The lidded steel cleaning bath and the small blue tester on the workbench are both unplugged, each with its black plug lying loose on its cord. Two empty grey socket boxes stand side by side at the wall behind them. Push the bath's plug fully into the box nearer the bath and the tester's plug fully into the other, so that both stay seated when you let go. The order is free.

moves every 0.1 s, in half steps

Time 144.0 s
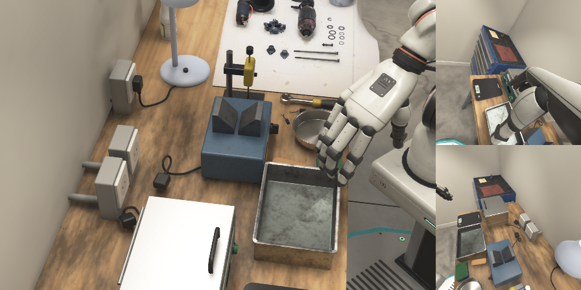C544 R577728471501600500419501441137t521485675i530648677m506649678r482650673l460647646e673677566

hold
Ri499500500m500497500
Ri497500500m500473498r500485502l500497502
R498500501i494500500m501437479r501441491l502469509
Ri493500499m502423446r502416458l509424494
Rm503444439r503428424l511413455
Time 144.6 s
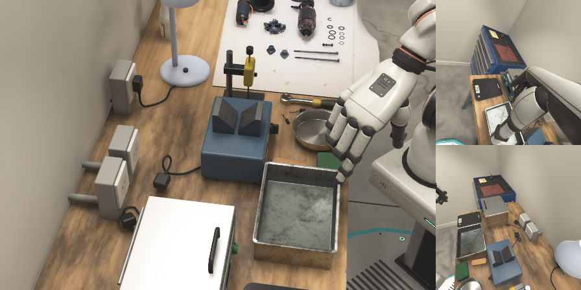C544 R577728471501600500419501441104t521484675i523646677m507574641r484574648l466590651e673677566

Rm502476456r501466433l506444432
Rr501494464l502483451
R500500500m500498491l501501480
Ri499501500m500500493r501501497l501502493
R483508507503504501500t500506501i499496500
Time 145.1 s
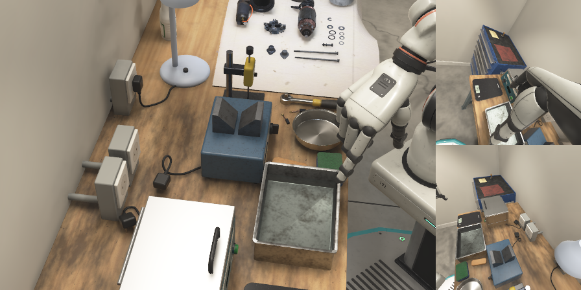C544 R577728471500600500419501441097t521484675i522643678m508561608r485557595l470554588e673677566

R454520517507512501500t500511501i500490500
R429534524510518501500t500513501i500488500
R416540531513522502500t500513500i500489500
R411542537514524504500t500513500i500488500
R409544538512524505500t500513500i500488500
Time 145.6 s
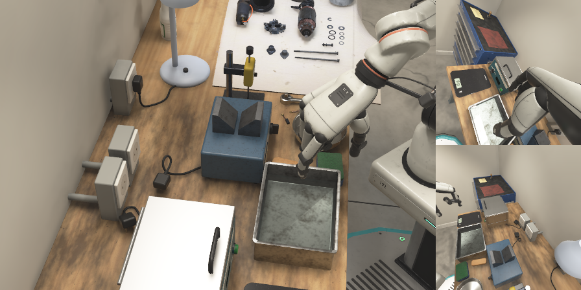C544 R556738479501599511409505458067t522505676i521624678m509562606r486557594l470555585e667671554

R409544538512522505500t500513500i500489500
R409542538512522505500t500512500i500488500
R408544540513522507500t500511500i500488500
R408544540513522507500t500510500i500488500
R411544541512520505500t500510500i500495500
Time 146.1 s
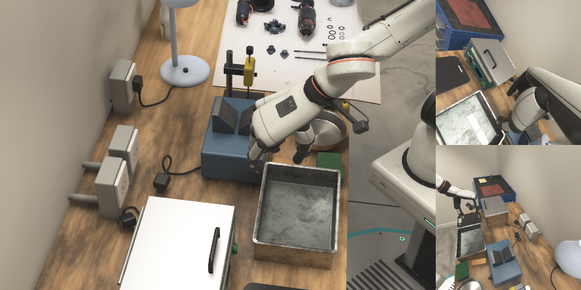C544 R534749489502598520403507476043t522521677i522608678m509562605r486557594l470555585e652665540

R411544541510520506500t500509500i500495500
R412542543508520507500t500511499i501486498m500500498r500500498l500500498
R413542545508518507500t500499500i500497500m500500501r500499500l500500499
R413544545511518507500t500502500i500497500m500500501r500500501
R414546544511518507500t500499501i499506501l501500501
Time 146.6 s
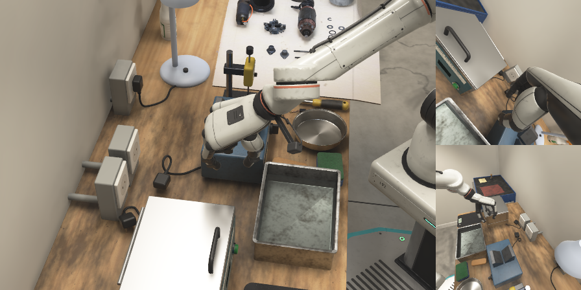C544 R508763502505596529400506496030t522530676i522600678m509562606r486557593l469555584e630665530

R414544544509518508500
R414544544507518508500
R415544545507516508500
R415546545508516509500
R415546545507516512500
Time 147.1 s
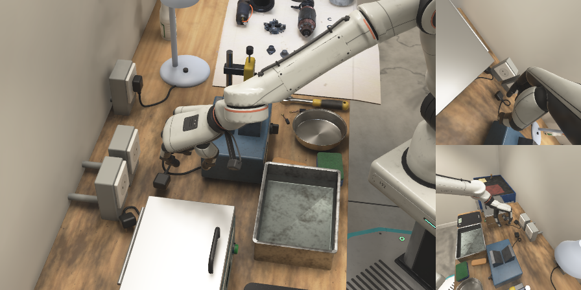C544 R485776515506594534401502513031t522531677i522603678m509562606r486557594l470556585e607672523

R416546547507516512500
R426542544506514510500
R437542538506512510500
R454538528505510509500
R475534516
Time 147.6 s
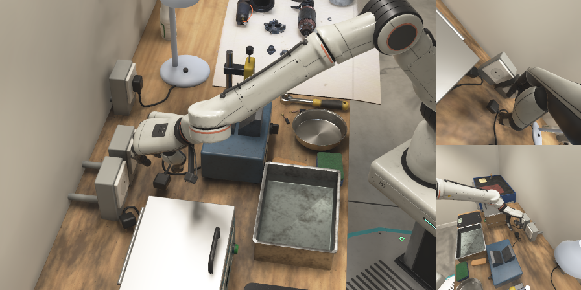C544 R468788525505593537403495525031t522531677i522603678m509562606r486557594l470556585e589682521

R491522508
R499508503
hold
hold
R502498499501500502500
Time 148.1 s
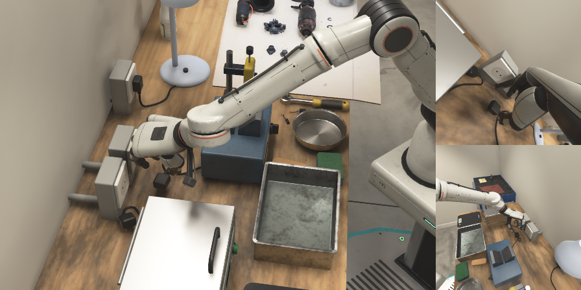C544 R467790525504593538403494525031t522531677i522603678m509562606r486557594l470556585e587684521

hold
R503498501
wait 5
R503496501
hold
hold
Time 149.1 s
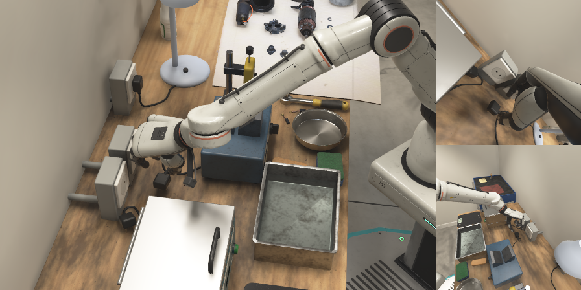C544 R467790525503592538403493525031t522531677i522603678m509562606r486557594l470556585e588683521

R503498501
hold
R504502502
R506518503
R507536505502498499500
R506546503503498498500
R505544504t500505500i500496500
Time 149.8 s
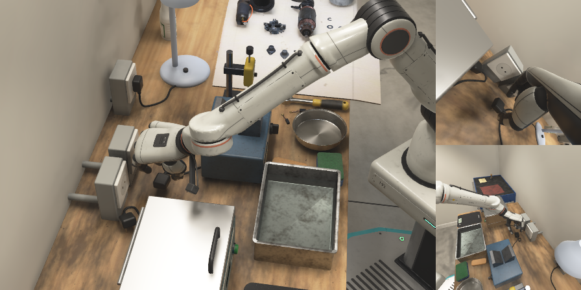C544 R468797526504592539403494524031t522531677i522603678m509562606r486557594l470556585e585685520

R505536504t500507500i500494500
R503524505501500502500
Rt500506500i500494500
R502502499t499505500i499494500
Rt499505500i499494500
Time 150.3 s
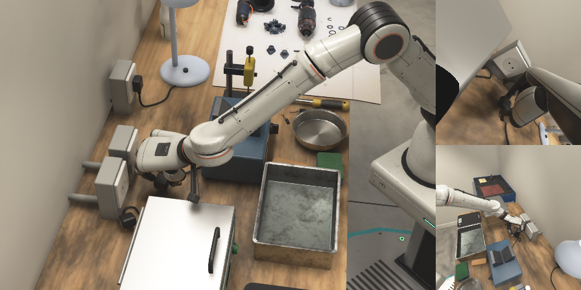C544 R468803527504592540403494524018t522540677i522596679m509562606r486557594l470556585e583687520

R503498501t500501499i500498499
Rt502521494i503479494m500500497r500500497l500500498
Rt505540485i507461485m500499495r500500496l500500496
Rt506552476i509450476r500500496l501500496
Rm500500495r500500496l501501496
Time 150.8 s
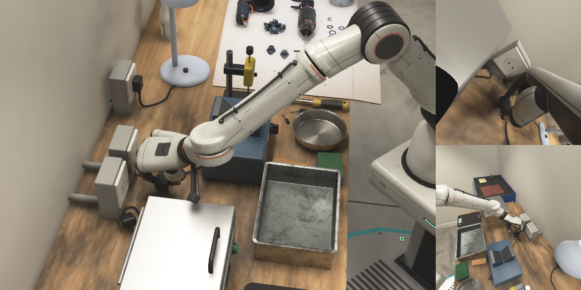C544 R468803527504592540403493524013t521543676i527592678m509561601r486557590l470556581e583687520

Rt507550477i504450475m500500495r500500496l501501496
Rt509549478r500500496
Rm500500496r500501496l501501497
R503492501498500501500m500500496r500501496l500501497
R506478499496506505500
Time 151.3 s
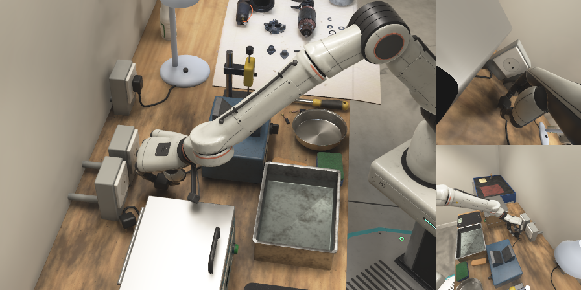C544 R468802527503592540403493524013t521544676i523593678m509561595r486558584l470557576e584687520

R511466499494514510500m500500496r500501496l500501497
R515466498490520515500
R517472502488526519500m500501497r499501497l500501498
R516478505486528520500
R512482505486528520500m500502499r499502499l500501499
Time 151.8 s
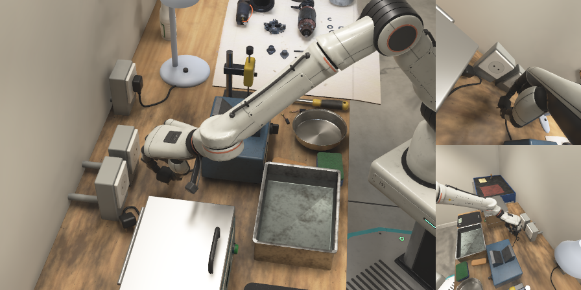C544 R471795526496595530412483544013t521544676i523593678m509562590r486559580l469559573e589682520

R508482507486528520500
R505482509486528520500
R503482510487528521500
R503486510488526520500
R501486511488526520500
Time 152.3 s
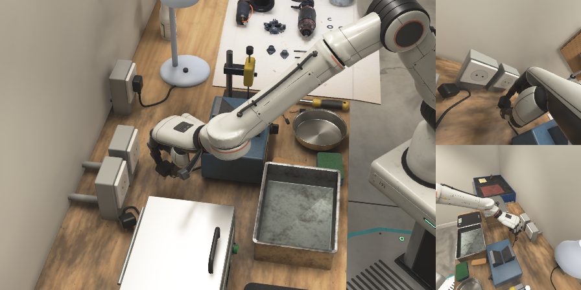C544 R472791528484597519431475568014t521544676i523593678m509563590r486560580l469560572e592680521

R500484512487526521500t509549478m500501499r500501499
R500484512485526522500
R500486512487526521500
R500488512487526521500
R499488510488526523500
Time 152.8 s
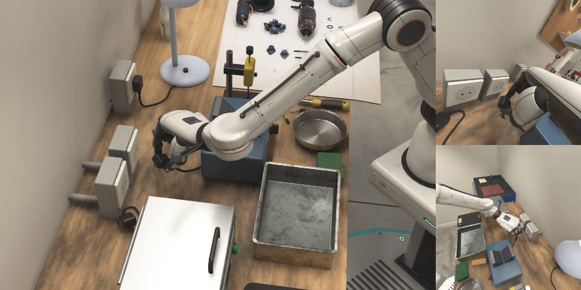C544 R470788531467594512456473586014t521544676i523593678m509564589r486561579l469560572e593680521

R500488512488526523500
R498490513488526523500
R498492513485526522500
R497492511486524524500
R498492513488524523500
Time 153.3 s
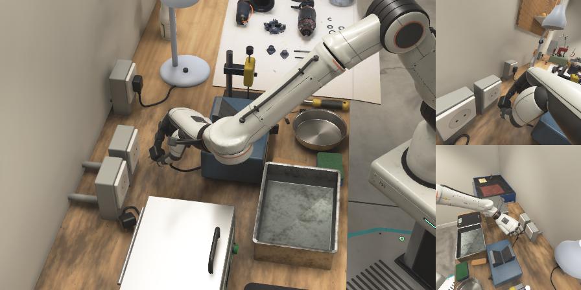C544 R468785534449586511484478596014t521544676i523593678m509564589r486561579l469560572e591681520

R495496512488524523500
R493500513486524524500
R495502512486524524500t510549477i508450476
R495504512489522522500
R496506509492518518500
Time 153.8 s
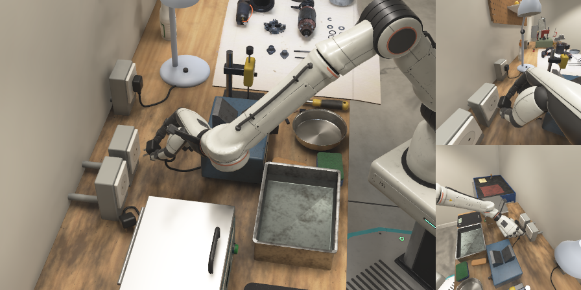C544 R465785537436575514508489599014t521544676i522593678m509564589r486561579l469560572e588684519

R497506506493512516500
R498502505494508510500
hold
hold
hold
hold
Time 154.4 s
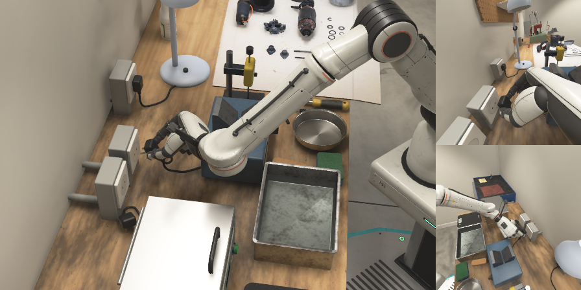C544 R464787539430570516517494598014t523544676i522593678m509564589r486561579l469560572e586685518

hold
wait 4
R492496498501502502500
R485496497
R483498498
R489498501499500503500
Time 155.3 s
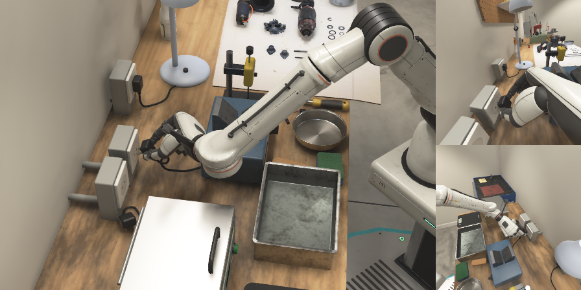C544 R461786538430570517518493598014t522544676i522593678m509564589r486561579l469560572e584687518

Rt508548478
R500496500
hold
R500496500
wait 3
R500498500
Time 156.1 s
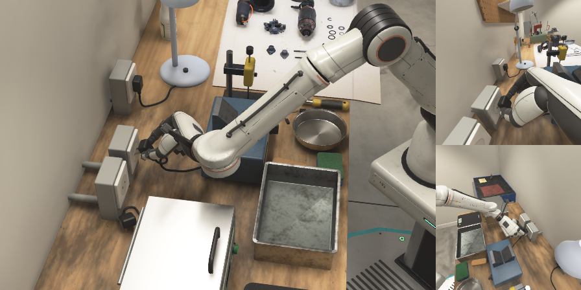C544 R461786538430569517518494598014t522544676i521593678m509564589r486561579l469560572e584687518

R498498501501500502500
R497498502
R496500500
R496500500
R496500500
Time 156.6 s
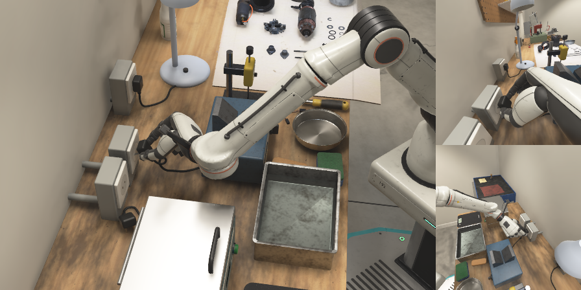C544 R460787539430569517518493598014t522544676i521594678m509564589r486561579l469560572e583688518

R496502500
R496504500500500500500
R496508500499500498500
R496514500498500497500
R494516501499502494500t507548478i510449476
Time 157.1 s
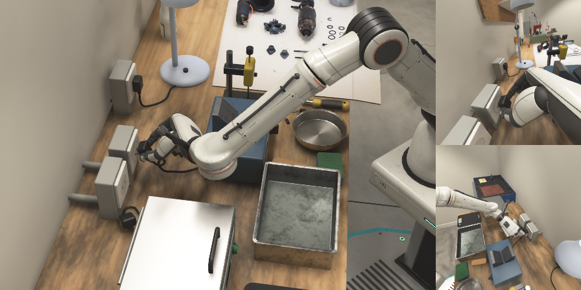C544 R460788538431570518519493598014t522544676i521593678m509564589r486561579l469560572e582689517

R492518502499502494500
R490520503499500494500
R490522503498500492500t505548478
hold
hold
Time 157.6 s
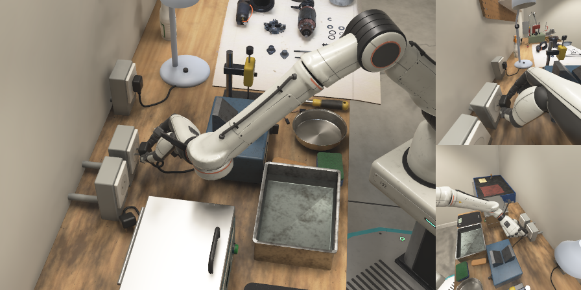C544 R459789538434573518519493598014t522545676i521594677m509564589r486561579l469560572e581690517

R493516504500500504500
R493512504501500511500
R493510504501498506500
hold
R493510504499500498500
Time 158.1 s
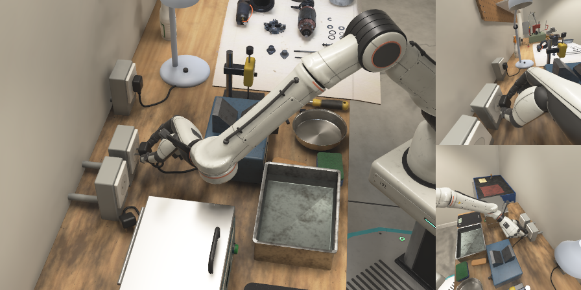C544 R459789538429568519519493598014t522545676i521594677m509564589r486561579l469560572e581690517

hold
hold
R490514503
R490518503499498498500
R489518504
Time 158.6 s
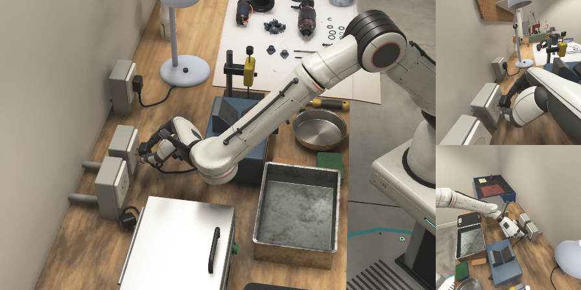C544 R459790538429568518519494598013t522545675i521595677m509564589r486561579l469560572e581690517

R487516505
R484512504
R480510505
R471508505
R464510506
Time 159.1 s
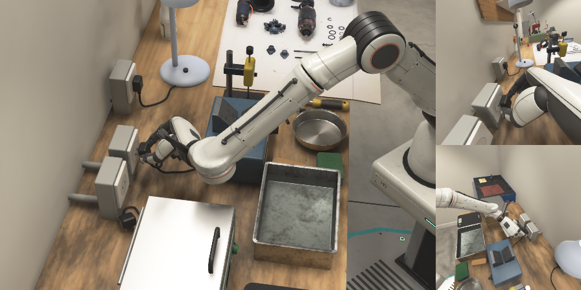C544 R458790538430569519520494598013t520547675i521596677m509564589r486561579l469560572e580691517

R457510506
R455510505
R458506503
R462506501
R466504501
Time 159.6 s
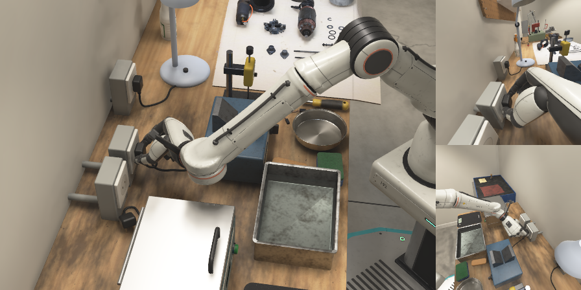C544 R455791538430569519521494598012t517549674i520598678m509564589r486561579l469560572e577694516

R471504502
R487504505
R499504507
R501504506
hold
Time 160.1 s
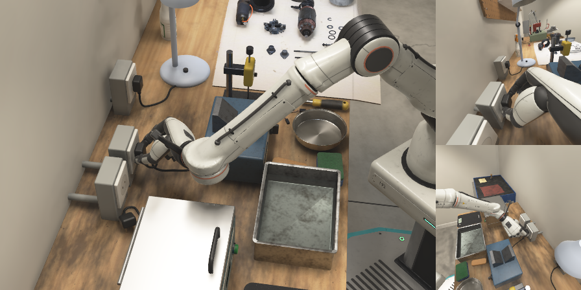C544 R455791538430569518520494598012t519548674i521598678m509564589r486561579l469560572e578692517

hold
hold
hold
R501498502500500500500
hold
hold
hold
R503496501500500500500
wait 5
Rt507544479
hold
R503498501t505536485i508455483l499500500
Rt502514496i503482496r501500500
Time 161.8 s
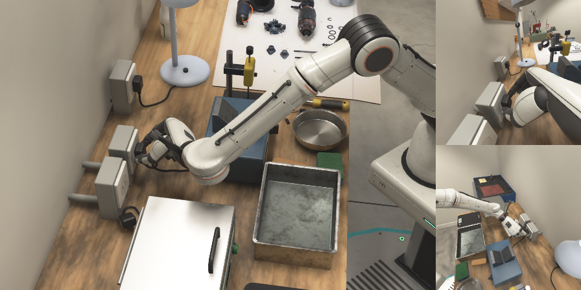C544 R455791538429568519520494598012t519547674i521597678m509564589r486561579l468560572e579692517

Rt500499500i500501500
Ri499502500
R502498499t500499500i499502500r499500500l501500500
Rt500499500i500502500
Rt500497500i500503500
hold
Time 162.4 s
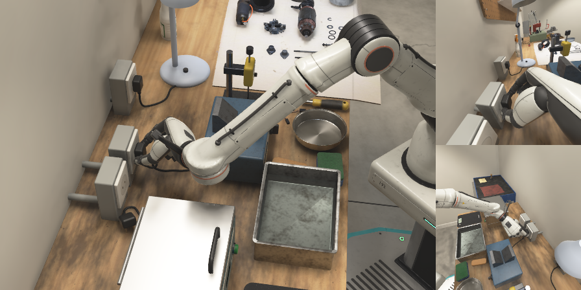C544 R455790538430569518520494598018t518544675i520602678m509564589r486561579l468560572e579692517

R504498500t501495500m500499503r500499502l501499502
R525486500t502487501i501507500m500499508r500496504l501498505
R546470497499500498500t502482502i501511500m500499508r500498509l502497506
R553452488494502490500t502484501i501509500m500500509r500499506l501498508
R546446481486506480500t501491501i500503500m500499508r500500504
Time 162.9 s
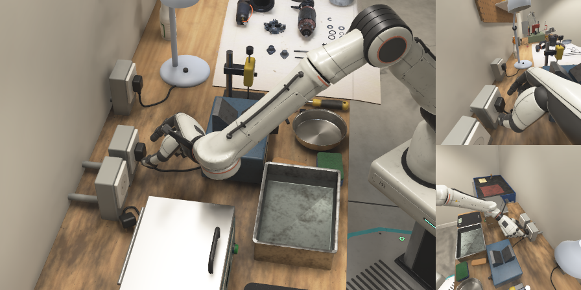C544 R463785537432571517520495598040t521526676i521613678m509563597r486558587l469556579e585686517

R529460465481506474500i500498500m500499507r500500503l501499505
R510480453476504470500m500499505r500500503l501500503
R495498446473502472500i500498500r500500503
R484506443469500474500r500500503l500500501
R476512442470496476500r500500503
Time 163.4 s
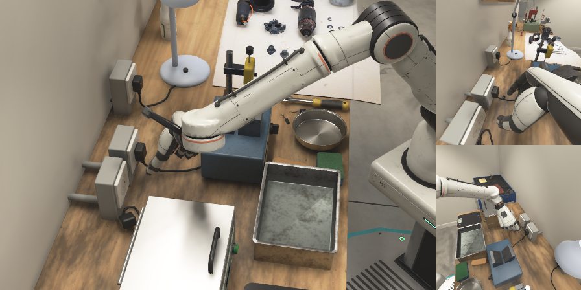C544 R466781523452587502525511596042t521523677i521611678m509562605r486558591l470556584e585686517

R469514444468492477500r500500502
R463518447468490479500
R458520450469488481500
R459524447471486484500
R464526449475484489500
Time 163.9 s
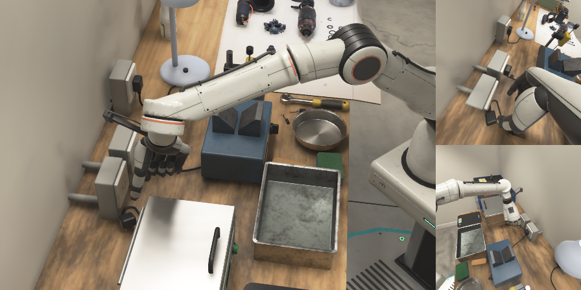C544 R457787507470592474521532592042t521523677i521610678m509562605r486557593l469556584e572699517

R478528462483486494500
R489530476490492499500
R497518490
hold
R502498499
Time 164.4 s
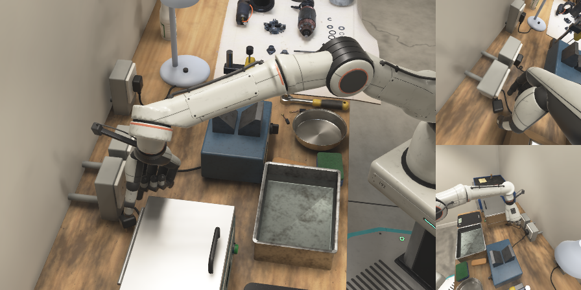C544 R454793500475590465516539591042t521523677i521610678m509562605r486557593l469556584e568705516

hold
hold
hold
hold
R498504497503512501500t500502500i500499500
R493512492505524502500t501507499i501494499m500500499r500500499l501500499
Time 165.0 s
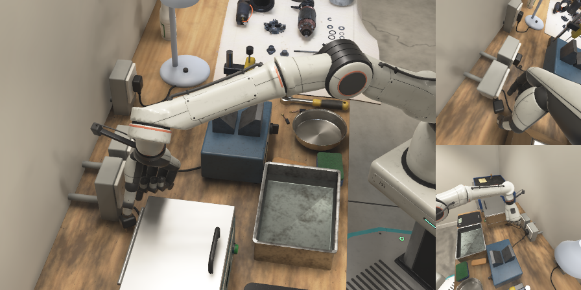C544 R453793500473591467520539590042t521523677i521610678m509562605r486557593l469556584e568707516

R493518488505530502500t500503500i500498500m499500500r500500501l501500500
R491520489505530502500t500505500i500496500m500500499r500499500
R491524489505528502500t500498500i500501500m500500501r500500501l500500501
R491530489505524502500t500502500i500498500
R494530494504516502500t500505500i500496500m500500501
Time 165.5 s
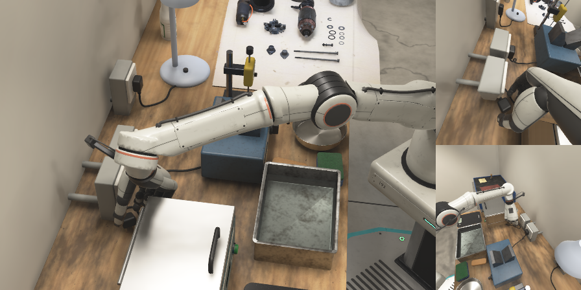C544 R450801498465592481544534583035t522528676i522606678m509562606r486557594l470556585e561723510

R496524498501510502500t500505500
R500510500t500504500i500496500
R502504499t500504500i500496500
Rt500502500i500498500
Rt501509498i501491498m500500497r500500497l501500497
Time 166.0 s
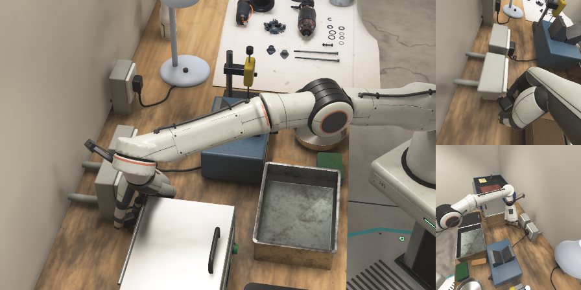C544 R449804497464592482546534582029t522532677i522603678m509562605r486557594l470556585e560727509

Rt501516497i502484497m500499495r500500496
Rt501517496i502483496r500500496l501501496
Rt501517496i502483496m500500495r500500496l501501496
Rt501517496m500500495r500500496
R503500501i501484497r500500496l501501497
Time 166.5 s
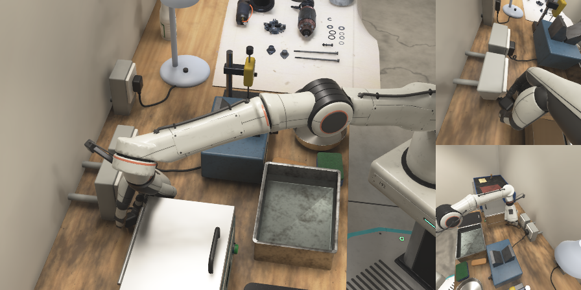C544 R449804497465592482546534582021t522538675i522599677m509561598r486557588l470557579e560727509

R503496501503498501500t501514497i501484497m500500496r500501496l500501497
R505496502503492501500m500500496r499501496l500501497
R508496502501482502500
R511494503501474502500t502516497i503483497m500501496r499501496l500501497
R510494506501468502500
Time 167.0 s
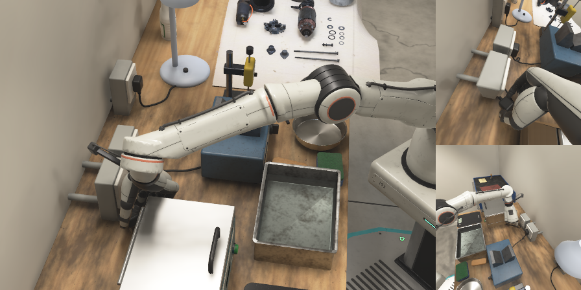C544 R451803498468592477533533588021t521538676i522598678m509562592r486558582l469559574e562719510

R510496506501464502500
R511496507500464500500t502516496i502482495m500502498r500502498l500501498
R508496507500464500500
R507496508500462500500
R507496505501464502500
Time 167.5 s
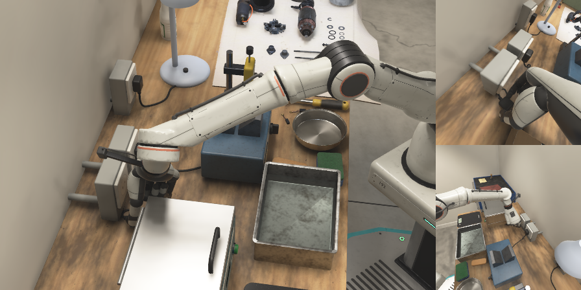C544 R454803499478592467500533594022t522538676i521598678m509564589r486560579l469560572e568706514

R507496505499466503500
R507498505498470501500
R505500504500478500500
R504500502500484500500t500512497i502488497r500501500
Rt500504499i501496499
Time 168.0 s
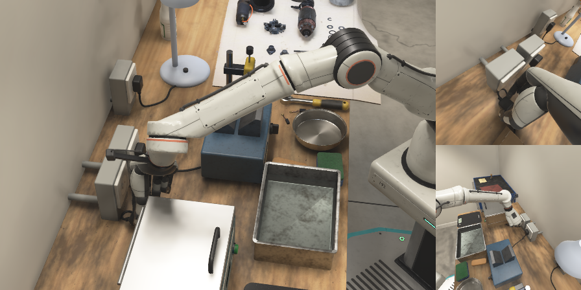C544 R455803499485592463480534592021t523539676i521597677m509564589r486560579l469560572e571701517

R503500501t500499500i500501500r500499500
Rt500499500i500501500r500499500
Rt499499500i500502500
Rt499498500i500502500
Rt499493500i500506500m500499502r500500502l500499502
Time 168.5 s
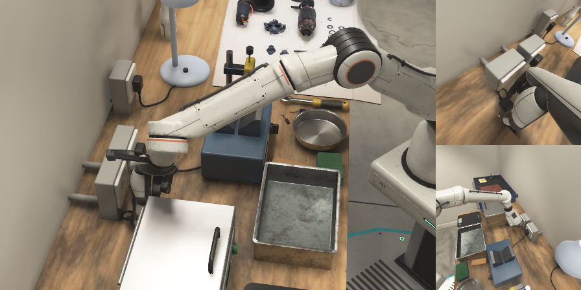C544 R455804499485592463480534592026t523535676i521600677m509564589r486560580l469560572e571700517

Rt498490500i500509500m500499508r500499503l501496504
Rt498490500i500508501m500497511r500498508l500498506
Rt499495501i500503501m500498511r500499506l501497505
Rt499500501m500500508r500499504l501499507
Rt500502500i500499500m500501505r500500503l501499506
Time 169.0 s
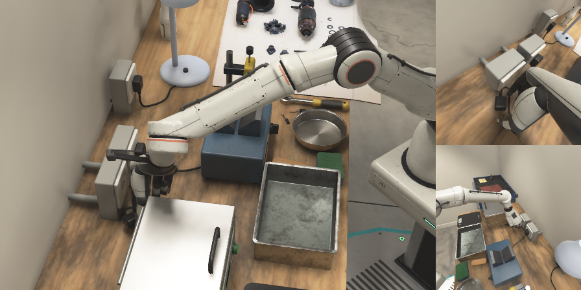C544 R455804499485592463480534592038t521525677i521607678m509562603r486558587l469555581e571700517

Rr500500503l501500505
Rr500500503
Rm500500501r500500503
Rr499500503
hold
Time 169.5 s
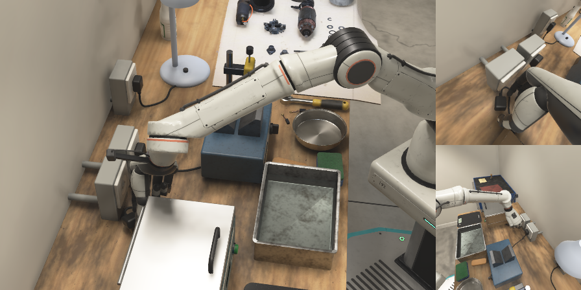C544 R455804499485592463480534592036t521527676i521606678m509562605r486558592l470555584e571700517

Rr500500502
hold
R503492501t500502500i500498500
R506464506500496500500t500504500i500496500r500500499
R510436510502492499500t500502500i500498500r500499500
R521432520505482497500t500506499i500494499m500500499r500500499
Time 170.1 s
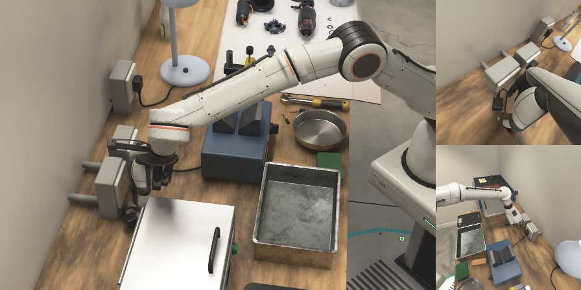C544 R456795501487592463475533591032t521530676i521604678m509562605r486557593l470555584e574697518

R534450527508470493500t500499500i500501500m500500501r500500501
R534460524508464493500i500501500
R531464515508464493500m500500501
R528468505508464493500
R524472498508464493500
